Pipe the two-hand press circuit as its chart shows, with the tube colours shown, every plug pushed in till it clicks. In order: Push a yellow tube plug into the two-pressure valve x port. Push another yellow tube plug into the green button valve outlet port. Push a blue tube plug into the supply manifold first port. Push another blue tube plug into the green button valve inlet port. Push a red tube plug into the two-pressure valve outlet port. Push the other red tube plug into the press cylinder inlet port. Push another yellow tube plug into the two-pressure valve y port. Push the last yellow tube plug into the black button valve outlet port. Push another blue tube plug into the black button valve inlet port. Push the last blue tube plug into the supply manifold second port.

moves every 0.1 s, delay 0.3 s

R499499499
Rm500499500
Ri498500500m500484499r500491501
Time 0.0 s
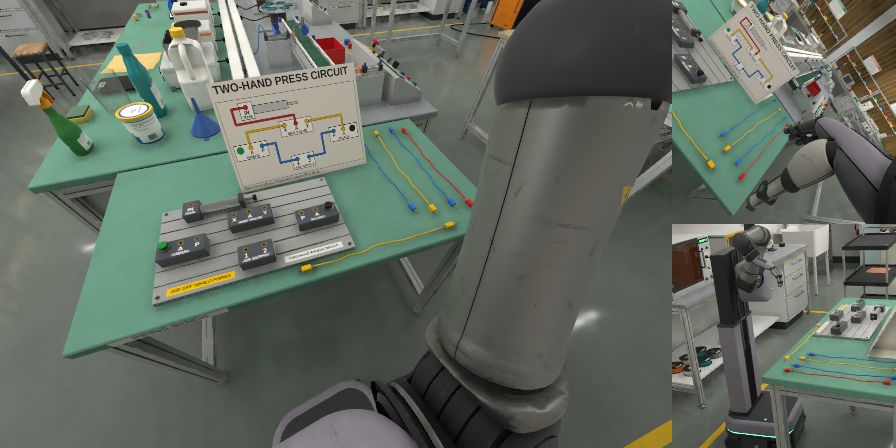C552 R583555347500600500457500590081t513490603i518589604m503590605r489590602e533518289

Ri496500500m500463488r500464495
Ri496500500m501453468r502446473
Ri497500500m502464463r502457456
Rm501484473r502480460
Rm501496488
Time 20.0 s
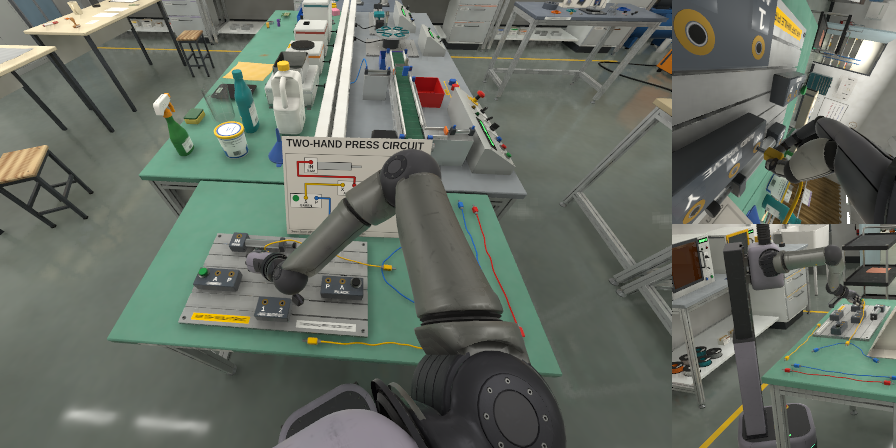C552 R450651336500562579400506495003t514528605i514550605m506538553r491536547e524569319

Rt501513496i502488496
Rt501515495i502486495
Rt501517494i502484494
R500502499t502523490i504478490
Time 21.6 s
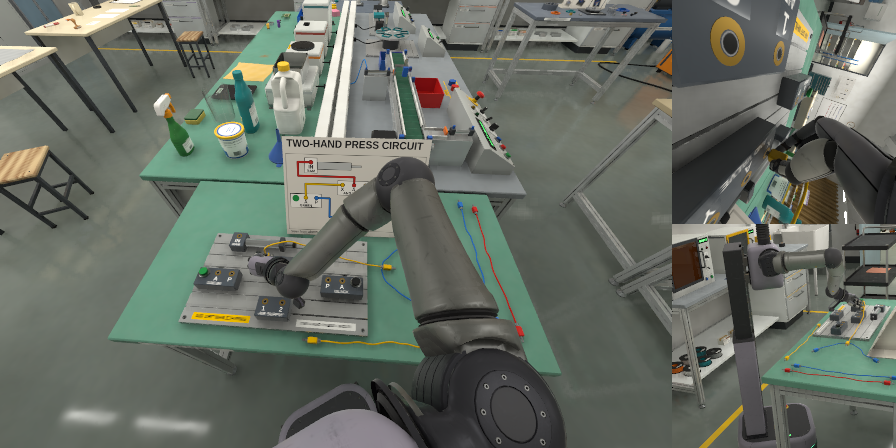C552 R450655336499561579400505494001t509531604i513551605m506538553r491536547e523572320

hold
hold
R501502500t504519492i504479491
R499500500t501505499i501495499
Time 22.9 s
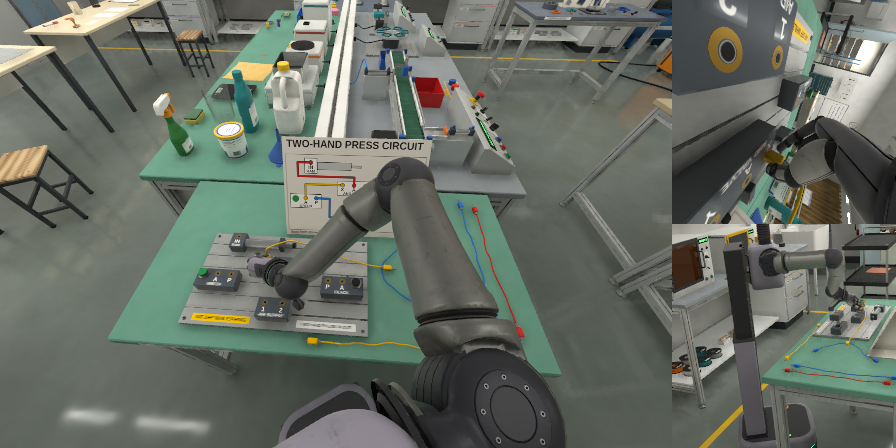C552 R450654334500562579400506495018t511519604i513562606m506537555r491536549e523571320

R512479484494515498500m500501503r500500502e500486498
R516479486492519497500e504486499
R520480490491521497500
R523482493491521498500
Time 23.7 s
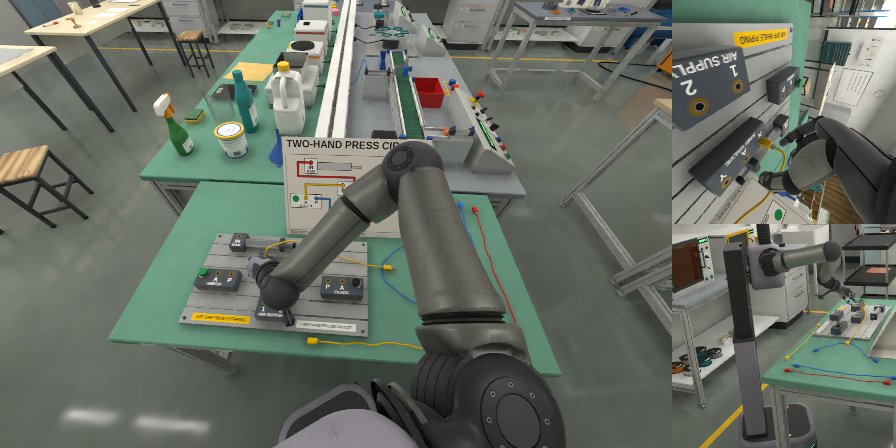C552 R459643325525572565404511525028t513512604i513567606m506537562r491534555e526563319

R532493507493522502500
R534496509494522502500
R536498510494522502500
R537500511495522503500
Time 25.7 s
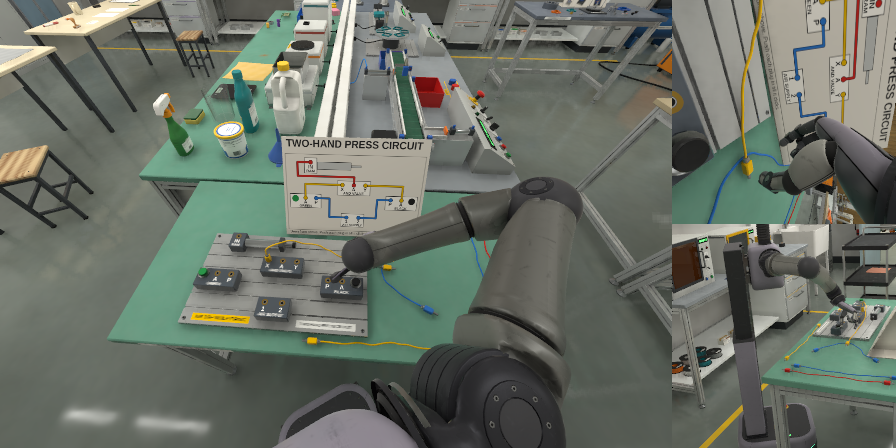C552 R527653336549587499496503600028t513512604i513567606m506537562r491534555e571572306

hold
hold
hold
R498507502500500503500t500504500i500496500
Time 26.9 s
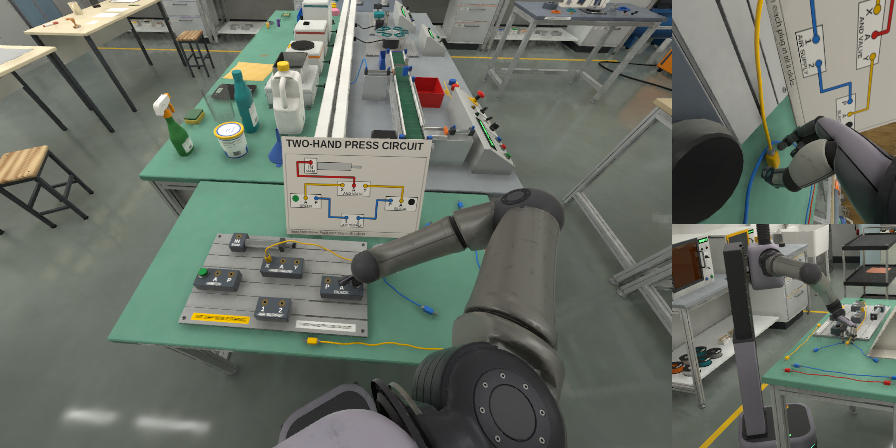C552 R532666336545589496509500600016t513519604i513557606m506537562r491534555e568578308

Rt500504500i501493500
Rt500504500i501493500
Rt500504500i501493499
Rt500503499
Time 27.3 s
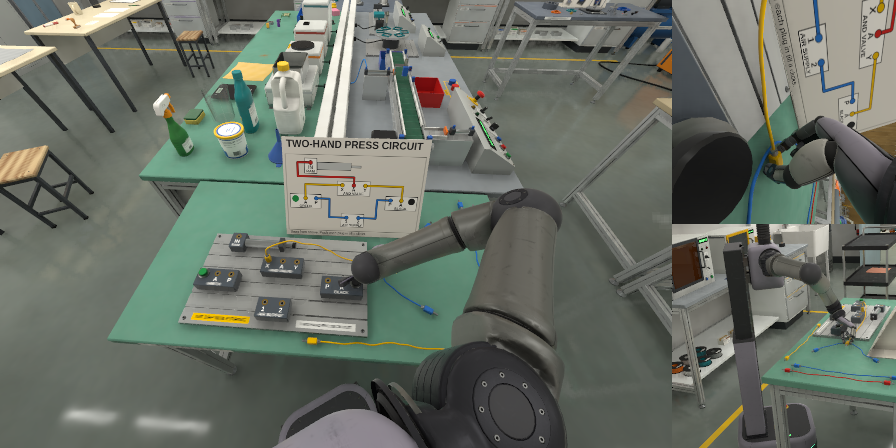C552 R532667336545589496509500600007t513523605i514549606m506537562r491534555e568578308

Rt501510497i502489495m500500498r500500499
Rt501517494i502484492m500500497r500500497
Rt502519494i503484492
Ri502483493m500500497
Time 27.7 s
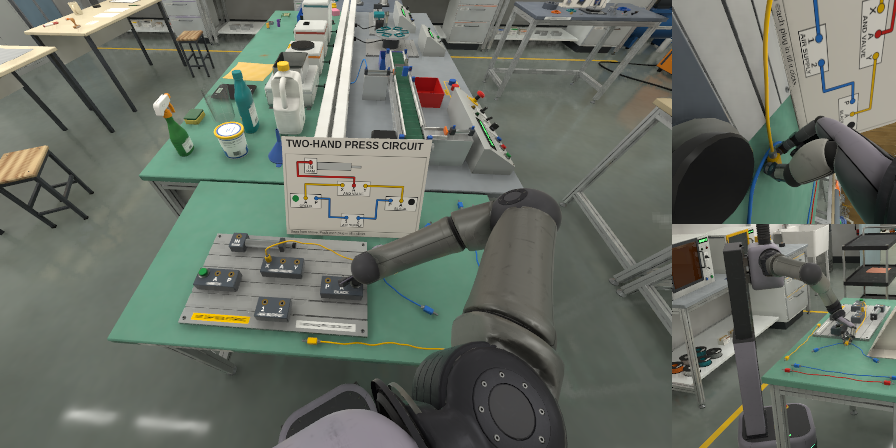C552 R532667336545589496509500600005t513524605i514546606m506537562r491534555e568578309

Rr500500498
Rm500500497r500500498
R498496501500500501500t504525490i505476488r500500498
R496489503500499502500t504527489i505475486m500500497r500500498
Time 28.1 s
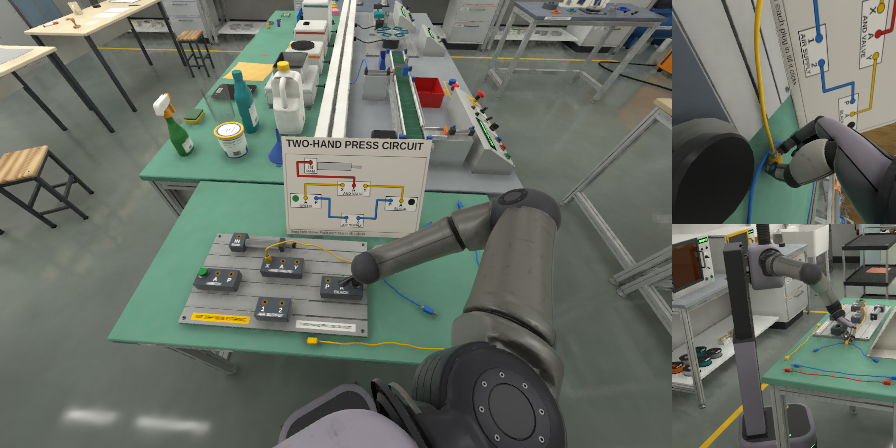C552 R532667336545589496509500600004t512525604i514546606m506537558r491534552e568578308

R492481507499498506500t504528488i505474486r500501498
R487476512498497511500m500500498r500501498
R481472517496496516500i505474486m500501498r500501498
R475471521494495518500
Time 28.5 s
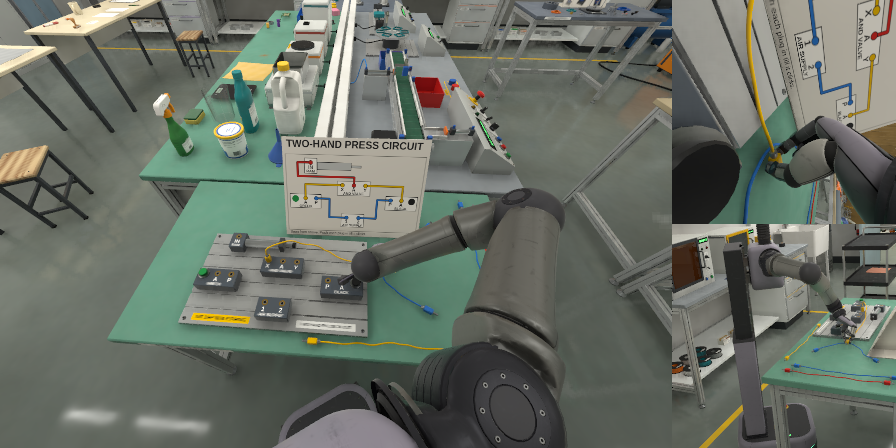C552 R531664337543590496508501600003t512525604i514545606m506537555r491534549e570576307

R470472522493495520500r500501499
R465473523492495520500t505527489
R459473522492495520500
R453473521492495520500
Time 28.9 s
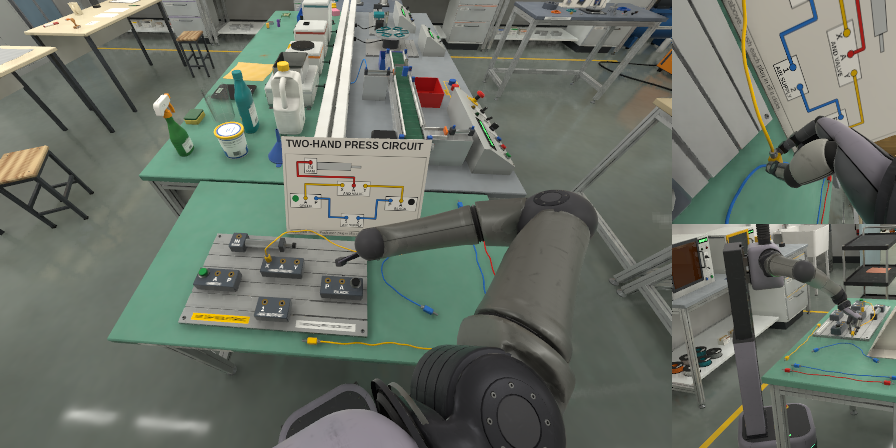C552 R523655344524597492502508600004t512526604i514546606m506538553r491535547e575573303

R448475518492496519500e484492512
R444477514493496519500
R441480509495496518500
R440483505497497518500
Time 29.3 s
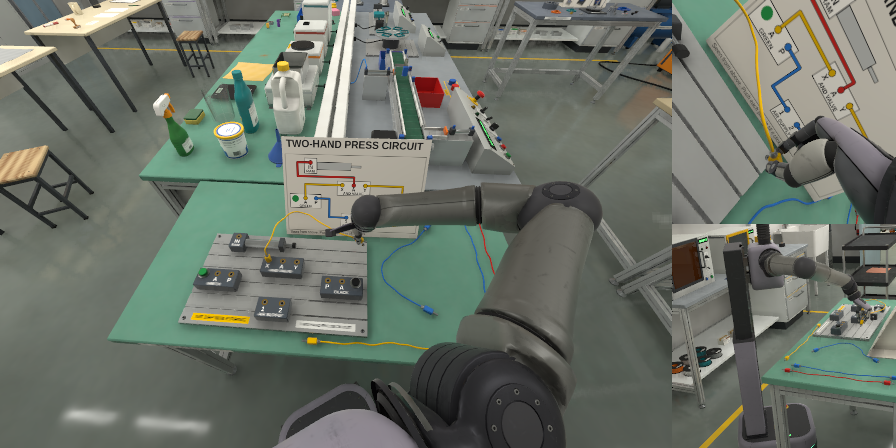C552 R507646351501599483493517598004t512526604i514546606m506538553r491536547e572570305

R439486500498497518500
R438489496499497519500
R438492492500497519500
R438494488500497520500e478510511
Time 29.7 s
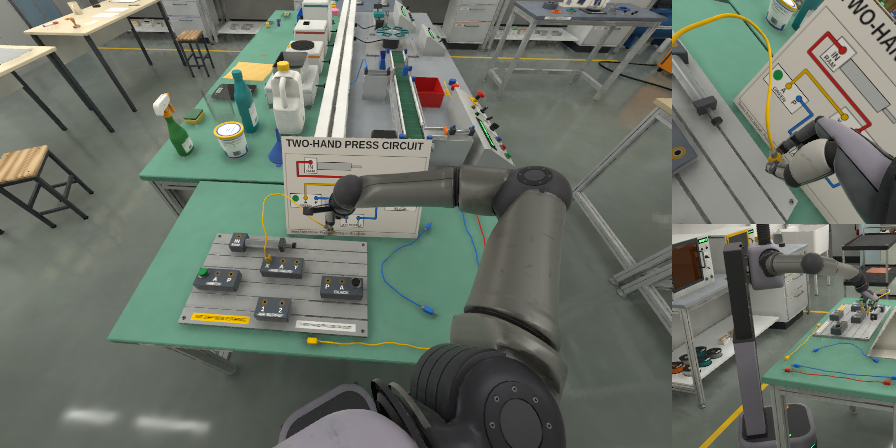C552 R486640353481596477485520597004t512526604i514546606m506538553r491536547e563568311

R439497484500497521500
R440499482501497522500
R441501479501498522500
R442503477500498522500
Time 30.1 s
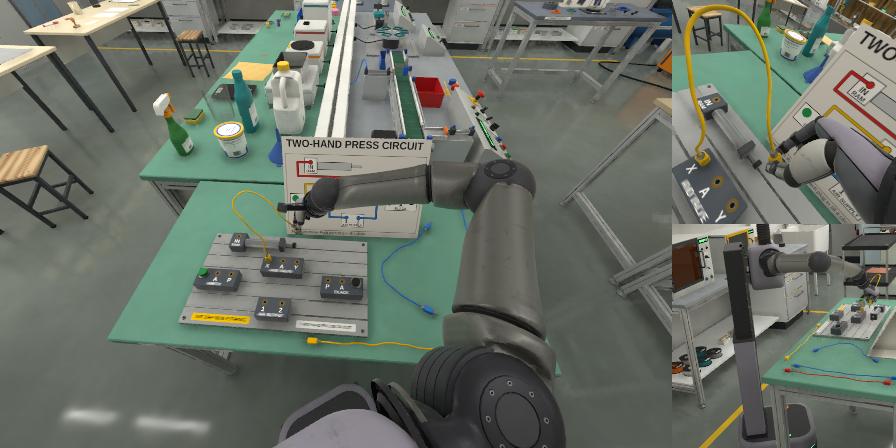C552 R464638350461589476477516596004t512526604i514546606m506538553r491536547e555570315

R443506475500498523500e477538505
R444508474499498523500e479549501
R447510473499498522500e478555497
R452511474499499520500e478557492
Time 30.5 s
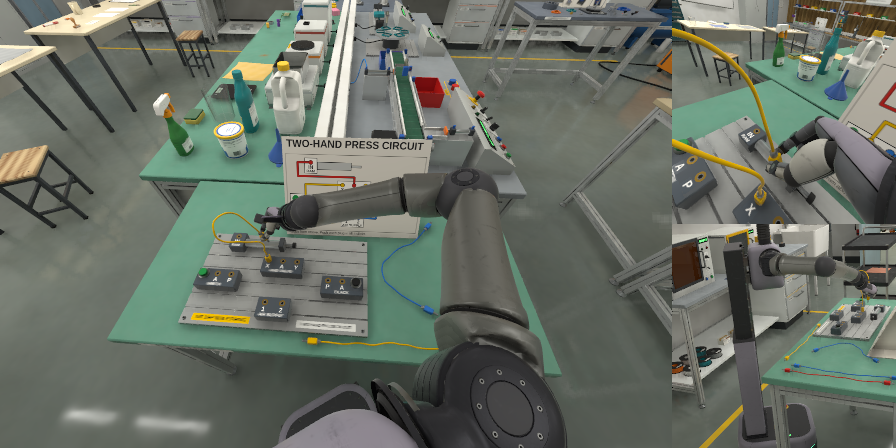C552 R443639343440576475471509595004t512526604i514546606m506538553r491536547e546579318

R458512476500500517500
R465513479500501513500
R473514484500501509500t506527489
R481514488500501506500
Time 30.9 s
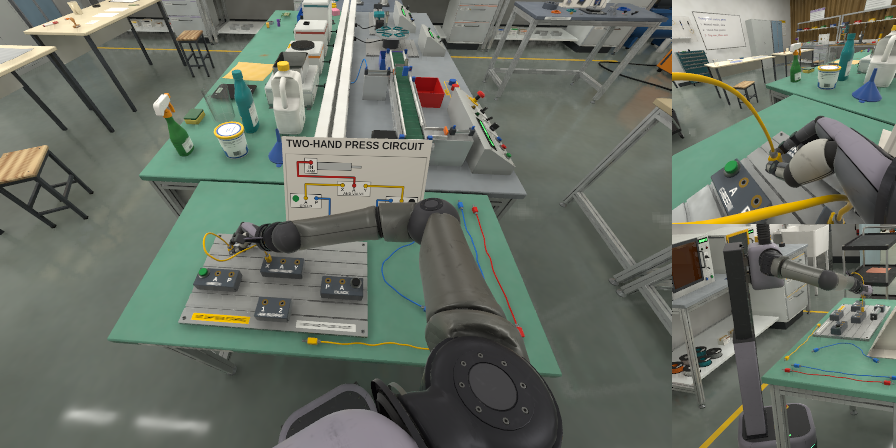C552 R426642334424559472468503595004t512526604i514546606m506538553r491536547e538597316

R488511492
hold
R498503498
hold
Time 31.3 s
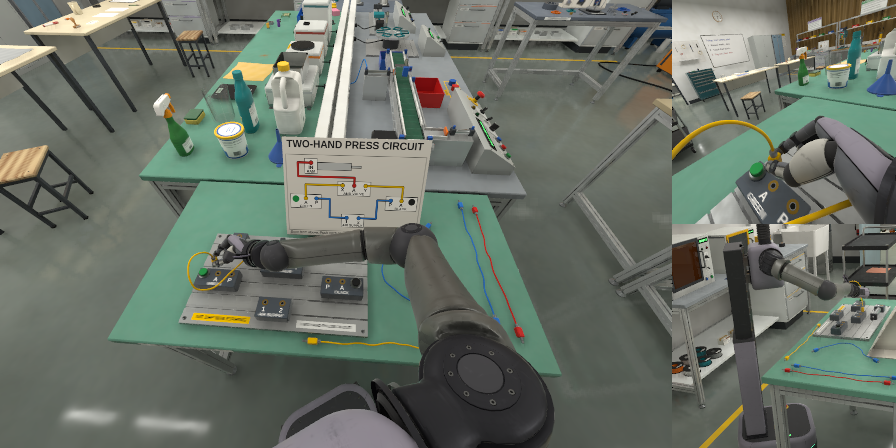C552 R418647330419552473468500595004t514526604i514546606m506538553r491536547e533607313

hold
hold
R499502497503500500500
R499504495506500500500
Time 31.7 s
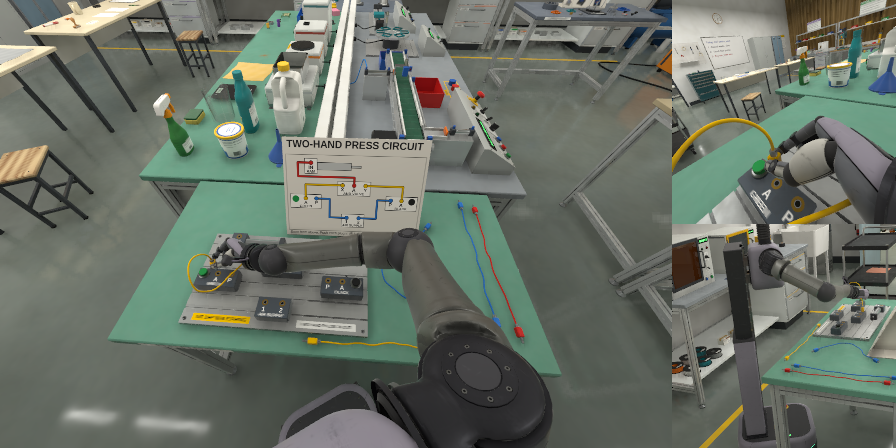C552 R417647330419552473469500595004t514526604i514546606m506538553r491536547e533608312

R498506494508500500500
R498506494508500500500
R498506495
R499506497t502527489
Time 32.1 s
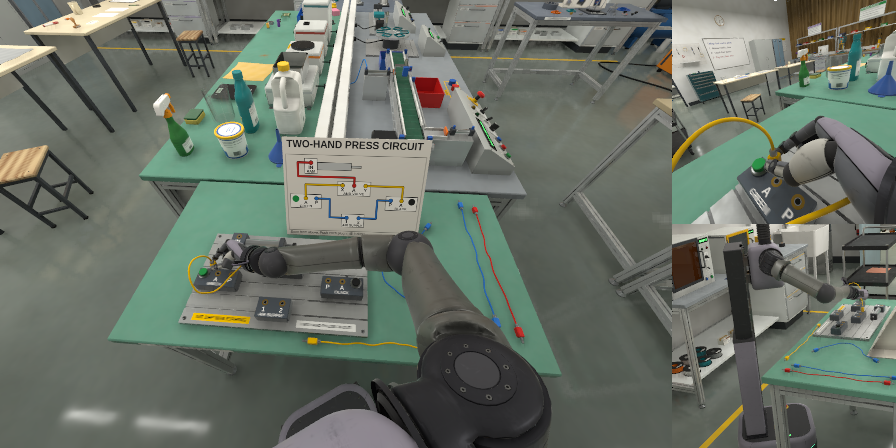C552 R417649329419554476469495595004t515526604i514546606m506538553r491536547e533610311

R499506499
R500506499
hold
hold
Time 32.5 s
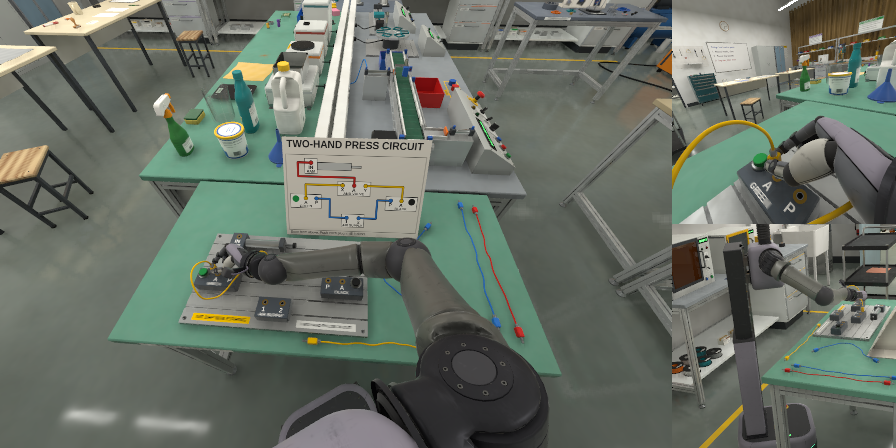C552 R417651328419555478469491595004t514526604i514546606m506538553r491536547e532613310

hold
hold
R500504500t503529487i506471484
R500507499t503530486i507470483
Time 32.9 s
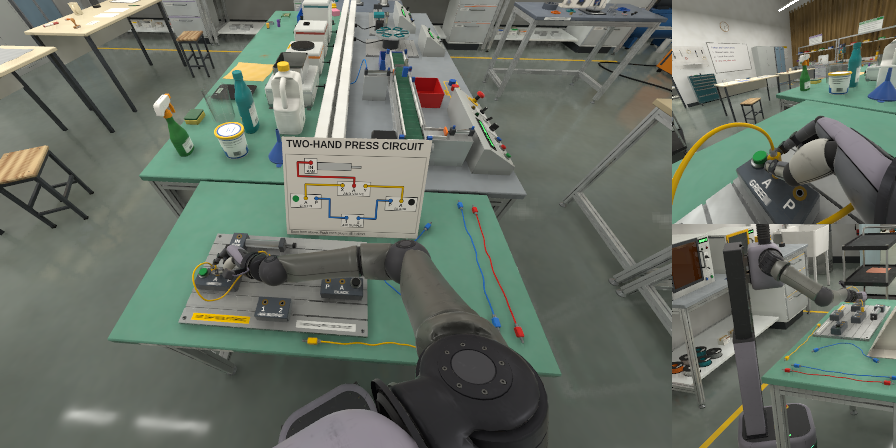C552 R417652328419554478469491595004t514526604i514546606m506538553r491536547e532614309

R500510499
R500512498
R499511498
R500512497
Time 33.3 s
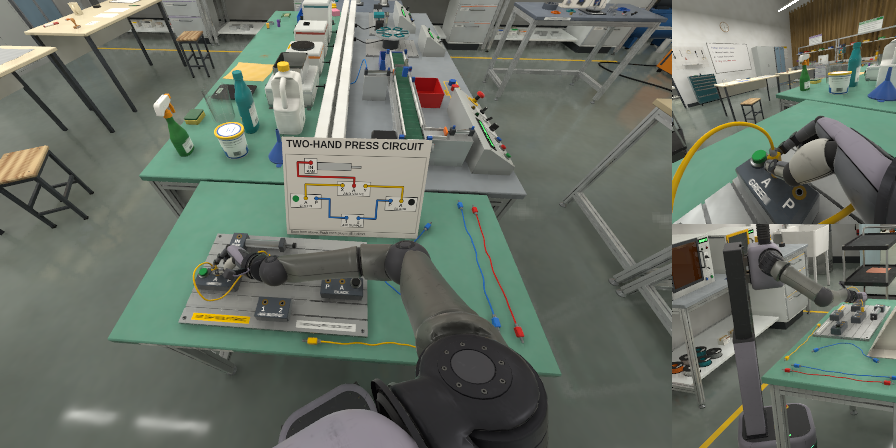C552 R417653328419554479469491595003t515526604i514546606m506538553r491536547e532615309

R500512497t501529486i507469482
R500511497
R500510496t498528487
hold
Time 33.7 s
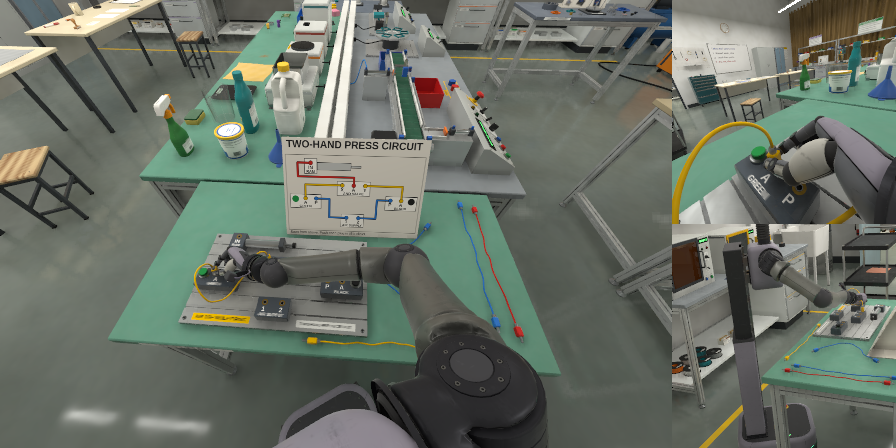C552 R417654328418554479469490594003t517527604i513547606m506538553r491536547e531616308

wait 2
R499503498t498521491i505474487
R499500500t499507498i502491497
R499499500t500499500i500501500
R499498501t500498500i499502500
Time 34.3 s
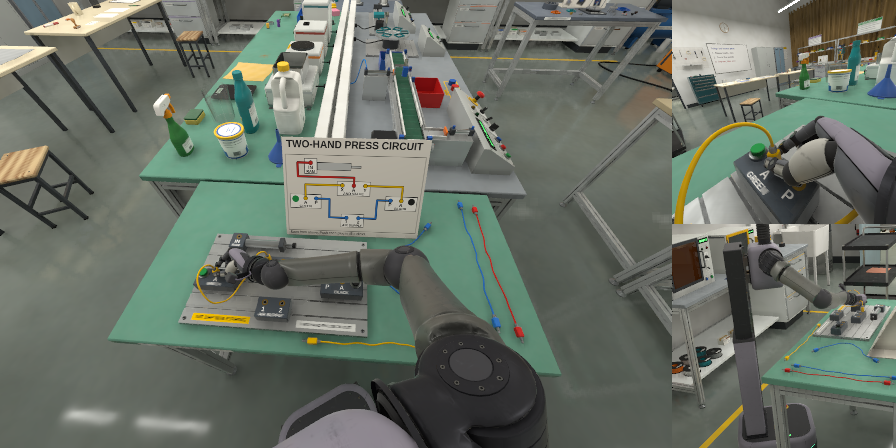C552 R417655328419554479469490595003t517528604i513547606m506538553r491536547e532616308

R501497501t500498500i499503500
R504496501t500497500i499504500
R508495502t498489500i499514499m500498503r500499504
R510493502t497480500i500520499m500499503r500498505
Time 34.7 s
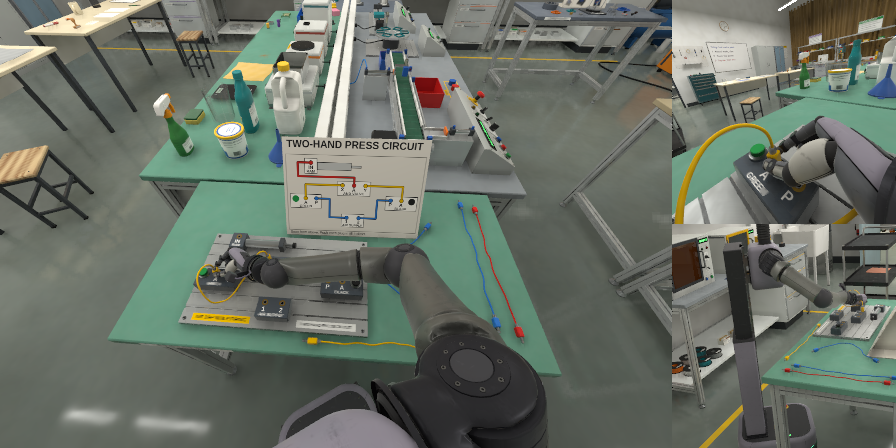C552 R417655328419555478469491595007t517524604i513549606m506538553r491536547e532615308

R510488504500498500500t497477500i500523499m500499506r500498506e512491505
R508482505500494499500t497486500m500500505r500499504e510481511
R507474506500489498500t498495500m500500505r500500503
R507468506499484496500m500500504
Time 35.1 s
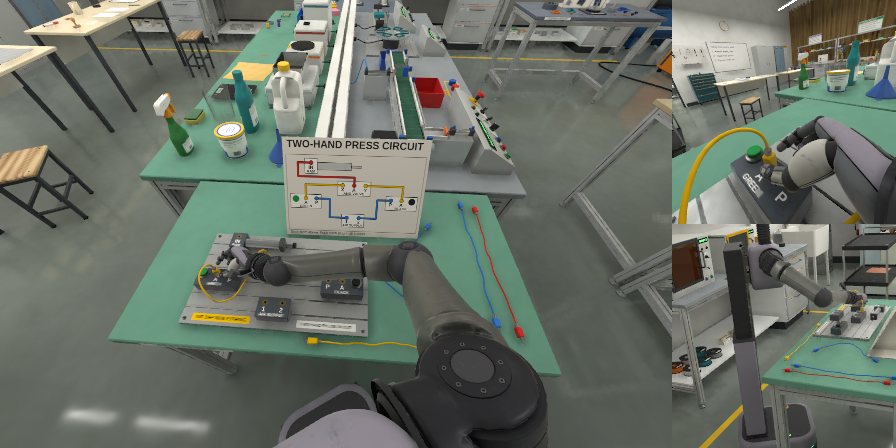C552 R420653329419555478469491595028t515511605i512565606m506537556r491534551e535613309

R511465506499480495500
R515465505500478495500r500500501
R520468503500478495500
R525472502500479494500
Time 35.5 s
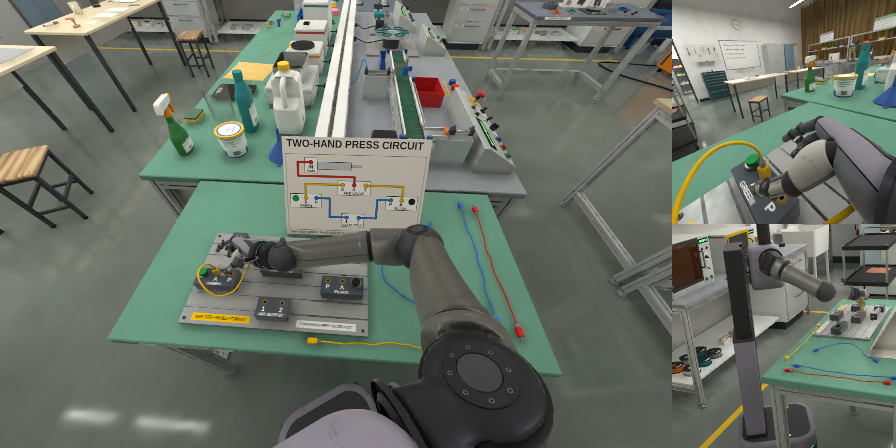C552 R422644330424557467456492589042t512501605i513576605m506536562r491534555e537597317

R529477500500479494500
R533481498501478494500
R536485495501477495500
R539489493501477495500
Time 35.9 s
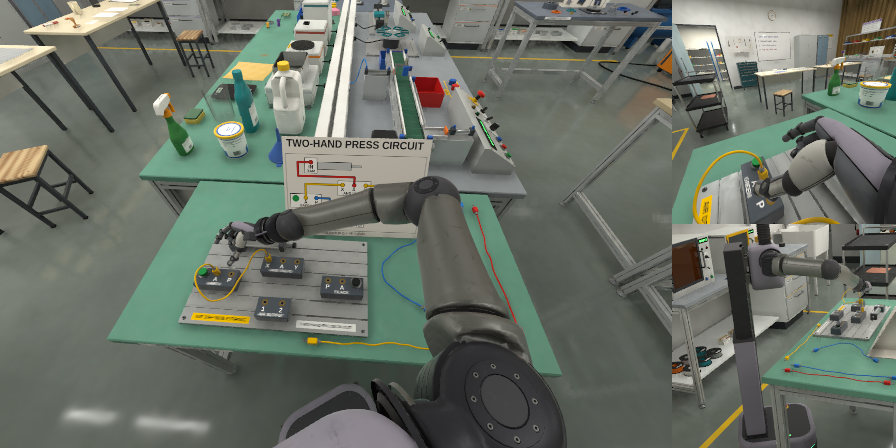C552 R430634331438561450434495575042t512502605i513577605m506536563r491534556e536573320

R542493491502477495500
R545496489502477495500
R547498488502477496500
R549501488502477496500
